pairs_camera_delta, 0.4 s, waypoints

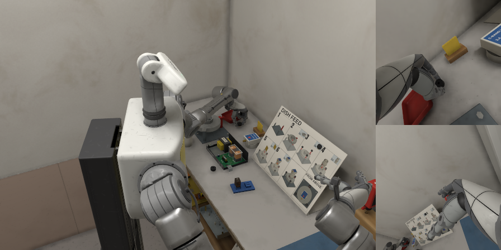R 438 149 1065, -9 -33 94, 99 3 10, 104, tips 9 -10 133, 25 112 135, 7 113 135, -11 113 131. L 289 -8 2057, 4 83 55, -96 19 -22, 9, tips 16 -33 134, 16 -69 135, 7 -47 72, -11 -44 63. Base. Camera 1165, -4 -83 -55

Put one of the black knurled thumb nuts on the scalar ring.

R: position x=+0 y=+0 z=-1 rotation rx=+0.1 ry=+0.0 rz=-0.1 | L: position x=-9 y=-69 z=-45 rotation rx=+0.1 ry=+0.2 rz=+0.0 grip=-9 thumb thumb_x=+1 thumb_y=-17 thumb_z=-5 index index_x=+3 index_y=+16 index_z=-5 middle middle_x=+0 middle_y=+0 middle_z=-3 ring ring_x=+0 ring_y=-1 ring_z=-2 | base forward=+1 left=-1 turn_left=+0.0
